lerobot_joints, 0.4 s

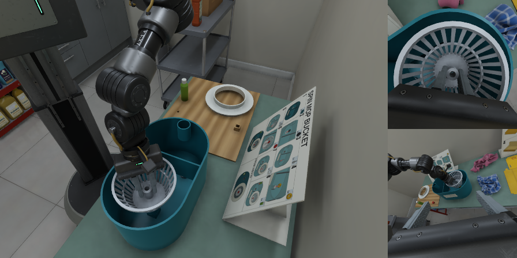R joints 74 65 -43 144 -62 0 -44, 442 -199 460, 47 69 -55, 66 -69 -30, 110. L joints 89 12 -114 80 -54 -12 -38, 627 90 152, 31 -10 -95, -29 -96 0, 25. Torso joints 916. Base. Camera 931 16 705, -54 41 -74, 60 80 0
{"right_j1.pos": 73.5, "right_j2.pos": 65.3, "right_j3.pos": -42.7, "right_j4.pos": 143.8, "right_j5.pos": -62.2, "right_j6.pos": 0.0, "right_j7.pos": -43.7, "right_grip.pos": 100, "left_j1.pos": 88.7, "left_j2.pos": 11.6, "left_j3.pos": -114.1, "left_j4.pos": 80.0, "left_j5.pos": -54.1, "left_j6.pos": -11.9, "left_j7.pos": -38.4, "left_grip.pos": 23, "t1.pos": 915.7, "forward.pos": 0.0, "left.pos": 0.0, "turn_left.pos": 0.0}

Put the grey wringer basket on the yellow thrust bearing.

{"right_j1.pos": 73.5, "right_j2.pos": 65.3, "right_j3.pos": -42.7, "right_j4.pos": 143.8, "right_j5.pos": -62.2, "right_j6.pos": -0.1, "right_j7.pos": -43.7, "right_grip.pos": 100, "left_j1.pos": 85.8, "left_j2.pos": 10.5, "left_j3.pos": -116.8, "left_j4.pos": 77.1, "left_j5.pos": -50.1, "left_j6.pos": -12.6, "left_j7.pos": -39.8, "left_grip.pos": 0, "t1.pos": 916.1, "forward.pos": 0.0, "left.pos": 0.0, "turn_left.pos": 0.0}
